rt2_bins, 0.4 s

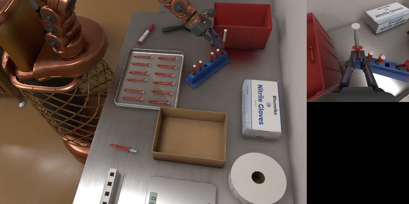R 739 -15 90, 76 -35 -55, -42 -91 1, 9. Camera 690 -856 932, -17 53 -83, 98 17 -9

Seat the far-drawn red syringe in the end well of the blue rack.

0 128 128 122 128 128 128 236
